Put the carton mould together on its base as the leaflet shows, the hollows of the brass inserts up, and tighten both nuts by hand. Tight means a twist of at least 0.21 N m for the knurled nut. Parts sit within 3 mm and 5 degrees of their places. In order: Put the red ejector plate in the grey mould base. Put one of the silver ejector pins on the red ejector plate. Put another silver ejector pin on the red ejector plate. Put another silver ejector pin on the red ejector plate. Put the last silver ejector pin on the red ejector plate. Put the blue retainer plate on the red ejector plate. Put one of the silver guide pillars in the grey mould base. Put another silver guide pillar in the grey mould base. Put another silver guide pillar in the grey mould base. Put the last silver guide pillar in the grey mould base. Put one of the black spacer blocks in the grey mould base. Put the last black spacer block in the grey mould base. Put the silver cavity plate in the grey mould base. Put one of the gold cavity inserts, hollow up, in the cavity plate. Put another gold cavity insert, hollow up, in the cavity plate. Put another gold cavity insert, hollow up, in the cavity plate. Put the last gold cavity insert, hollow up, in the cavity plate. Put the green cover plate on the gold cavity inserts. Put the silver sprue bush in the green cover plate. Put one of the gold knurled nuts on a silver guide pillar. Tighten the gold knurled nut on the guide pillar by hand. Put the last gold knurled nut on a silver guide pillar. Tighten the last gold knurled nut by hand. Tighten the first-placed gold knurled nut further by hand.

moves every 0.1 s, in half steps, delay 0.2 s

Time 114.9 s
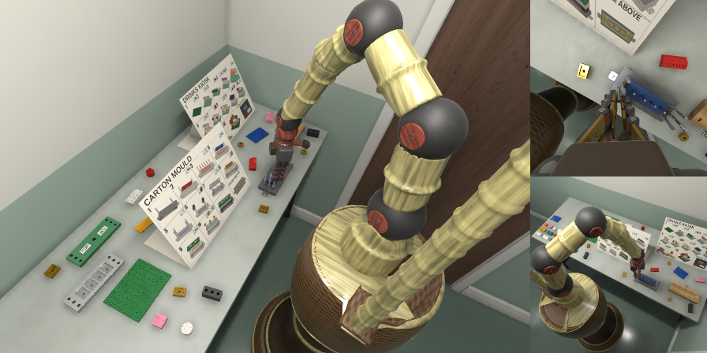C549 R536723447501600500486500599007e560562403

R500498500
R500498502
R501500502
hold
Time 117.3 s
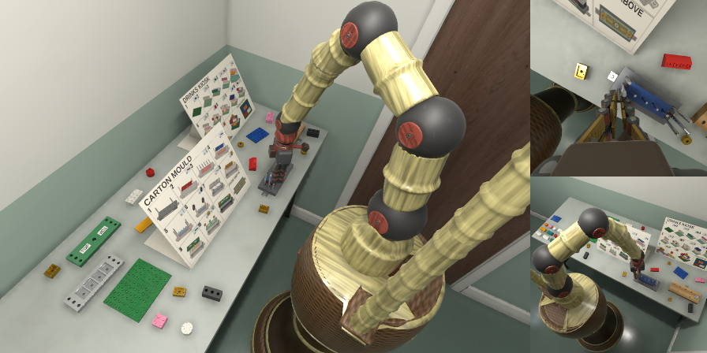C549 R536727447501600500486500599007e559564405

hold
hold
R500502498
R500508498
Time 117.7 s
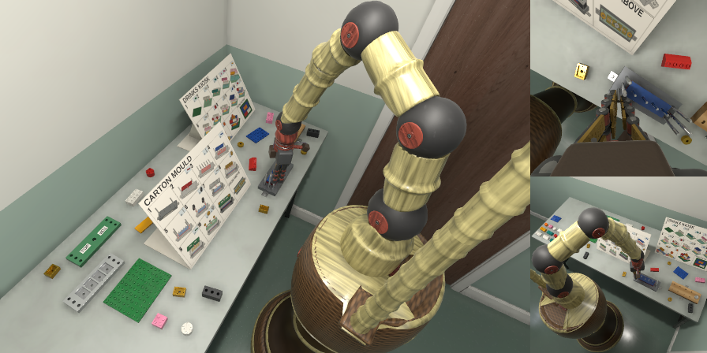C549 R536727447500600500486500599007e559564405

R500510498
R501506496
hold
hold
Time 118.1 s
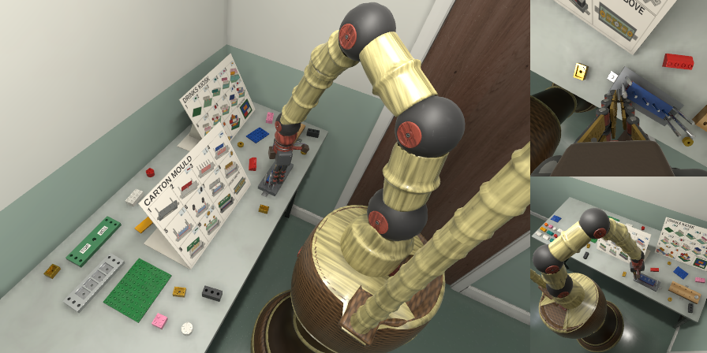C549 R536729447501600500486500599007e558565406

hold
hold
R500496498500500500510
hold
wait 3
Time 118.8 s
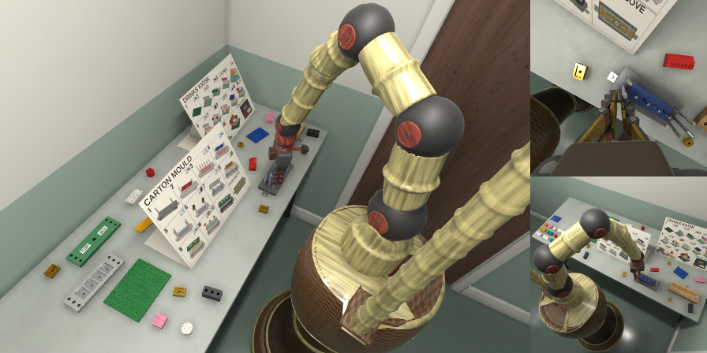C549 R536729447501600501486500599007e558565406

hold
R502498499
hold
hold
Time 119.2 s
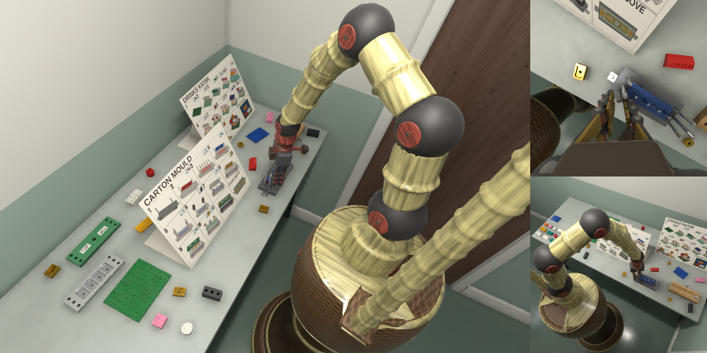C549 R536729447501600500486500599017e558565406

hold
hold
R500474498
R500450498
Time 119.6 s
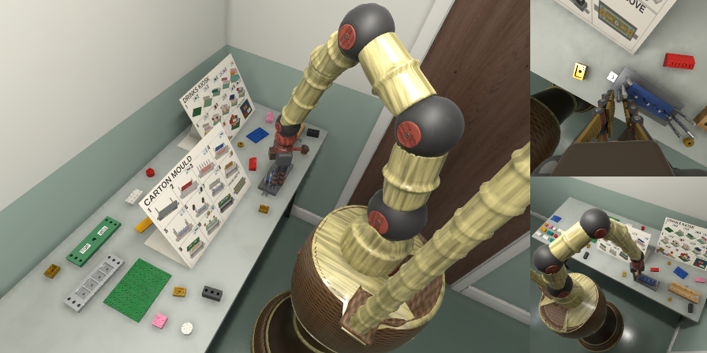C549 R536729447501600500486500599017e558566406

R500436498
R503438503500502500500
R514450520500510500500
R521464538500522500540
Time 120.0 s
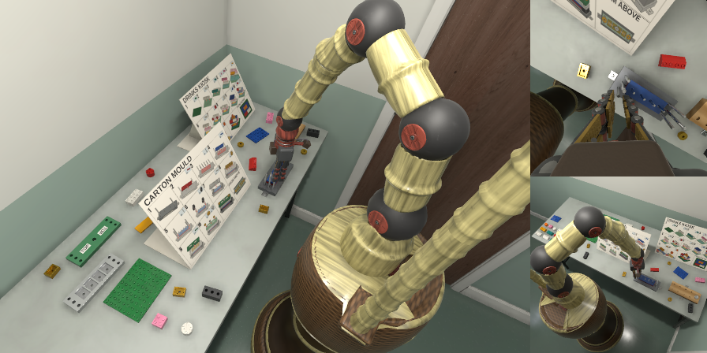C549 R536721447500600501486499599017e561560402

R528476552498530500540
R535484560498534500540
R539486561500536500540
R539488559502538499540
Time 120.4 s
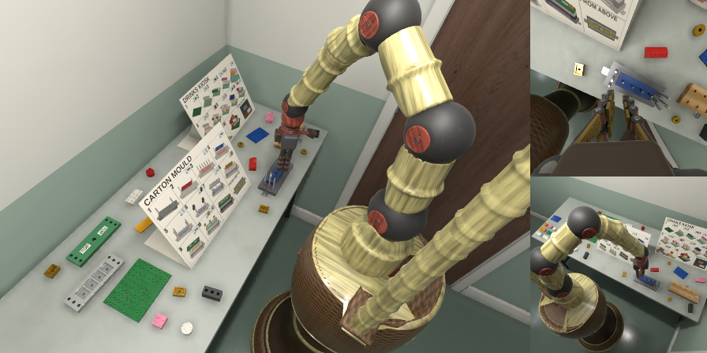C549 R540713454500600500500500600017e565557401

R537490560502538499535
R535492558500536500500
R535494560500536500500
R537494560502536499500
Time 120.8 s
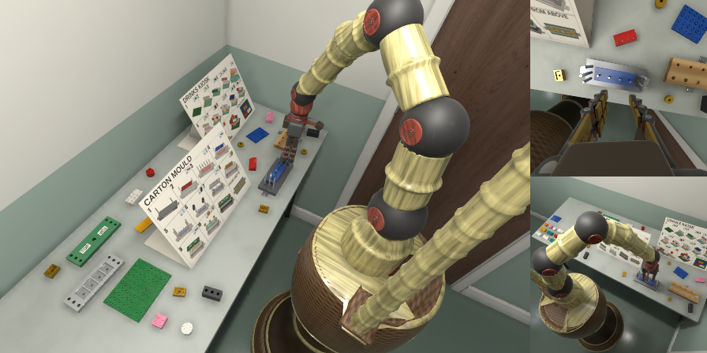C549 R548711468500600500527500596048e569558407

R537494560502536499500
R537494560502538499500
R537496560502538499500
R535496560502536500500
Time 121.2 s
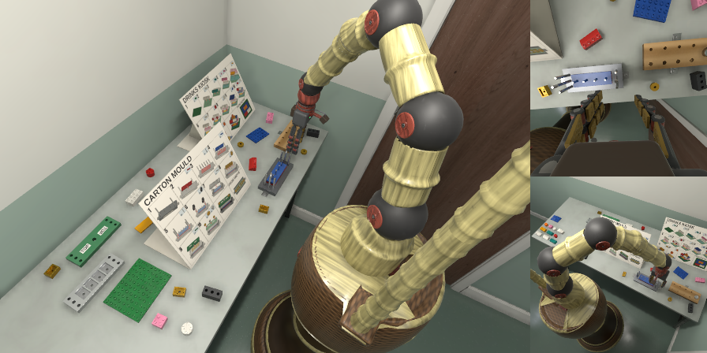C549 R556710481500600500552500585065e573562414

R537496560502536500500
R537498559500536500500
R537500560500536498500
R535502560502536499500
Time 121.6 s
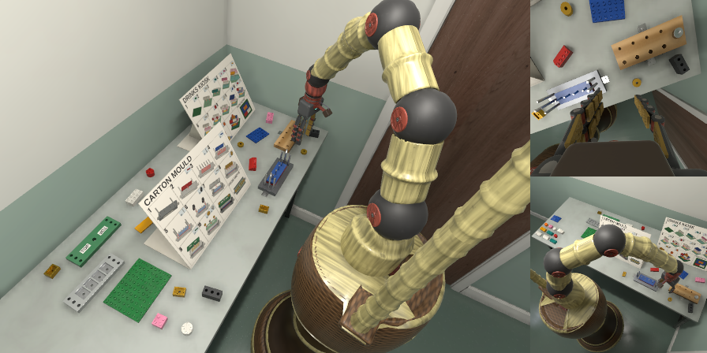C549 R563710495500600500574500568065e577566422

R535502560502536500500
R537504559502536500500
R537510559502536499500
R535512558502536499500
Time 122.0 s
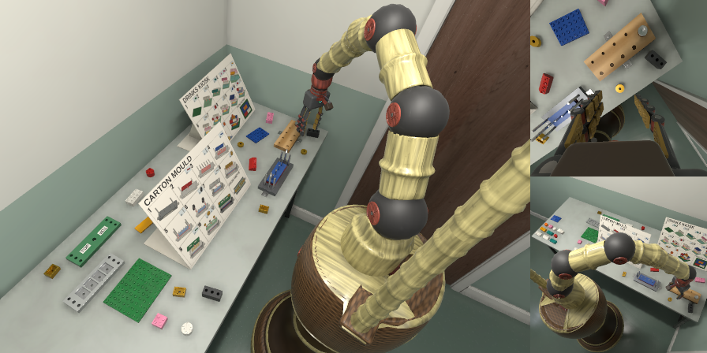C549 R571711509500600500589500545065e580573430

R534518556502536500500
R534520556502536500500
R533530551502536500500
R529536550502536499500
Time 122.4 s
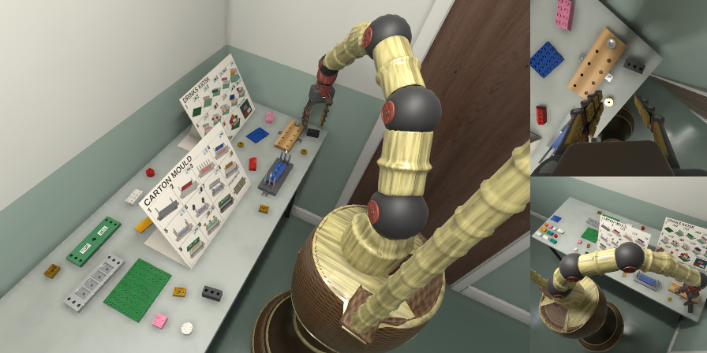C549 R578715522500600500598500519065e584581438

R523548539502534499500
R519552531502528500500
R513550515502516500500
R507540506
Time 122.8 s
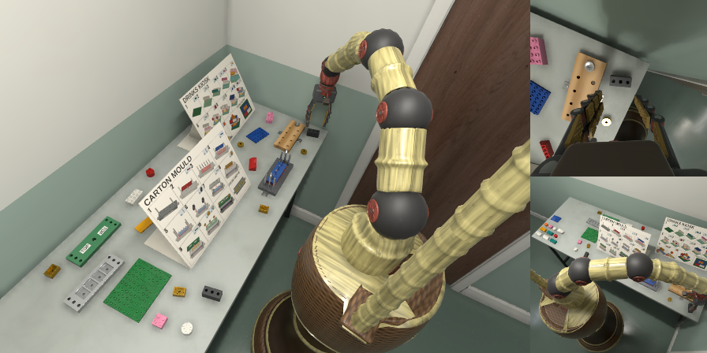C549 R585723533501600500600499493065e587594446

R500522498
hold
hold
hold
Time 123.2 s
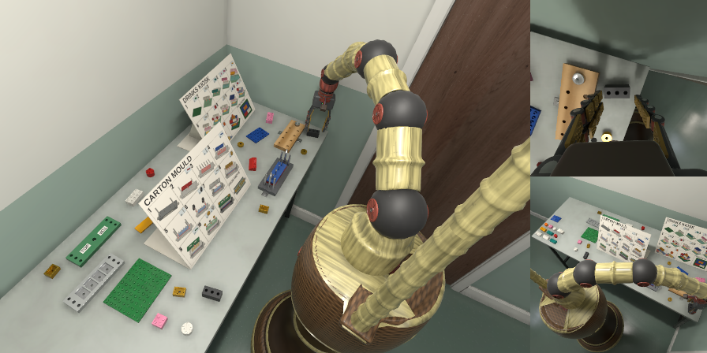C549 R586733536500600500599500485065e588601450

R500496498504500499500
R500498500506500499500
R500496500508502500500
R500498498509502498500
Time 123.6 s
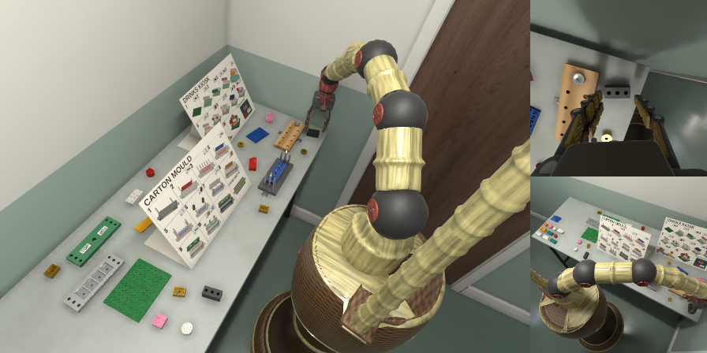C549 R586733536501600501599500485065e588601450

R500498500511502497500
R500500502515502498500
R500506502515504498500
R500514500513502499500
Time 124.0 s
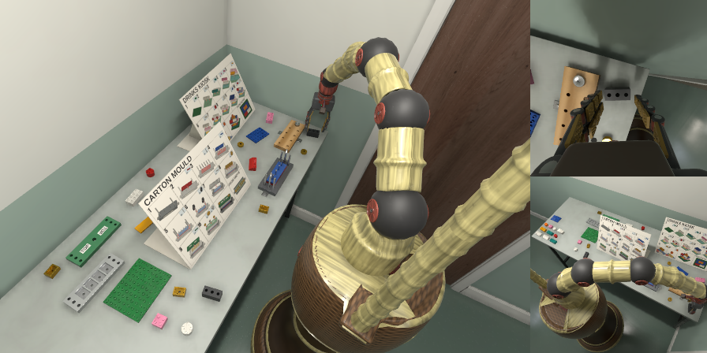C549 R586733536502600508599499484065e587599448

R498520500508500500500
R500520498
R500510498
hold
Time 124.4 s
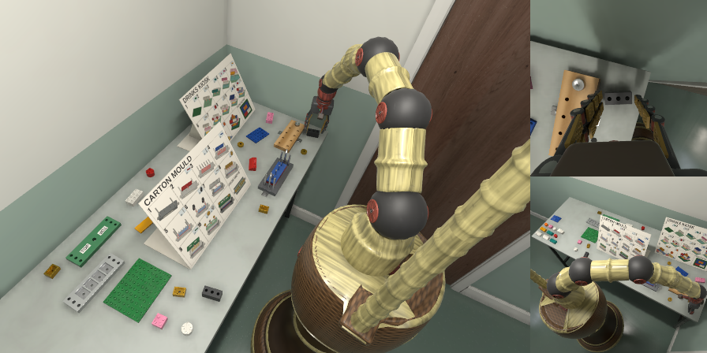C549 R586737537503599516598500483065e587598447

hold
R501496496500500500460
R501496496500500500460
R500496498500500500460
